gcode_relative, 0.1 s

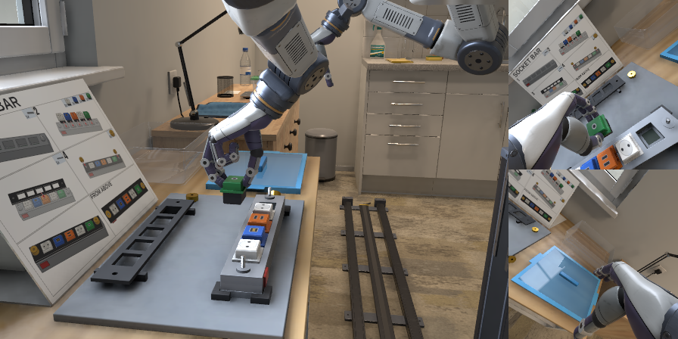R 309 -410 236, 0 0 -100, 100 0 0, 96, tips 15 -12 123, 21 106 124, 4 106 125, -13 107 122, -28 104 102. L 413 57 120, 0 0 -100, -100 6 0, 26, tips 15 -26 124, 24 -67 125, 6 -67 125, -10 -41 57, -21 -40 52. Base. Camera 275 823 368, 13 -95 -28, -99 -14 0

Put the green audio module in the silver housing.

T2 G91 G1 X-10.2 Y-14.4 Z-1.2 A0.2 B0.0 C0.5 S11.4
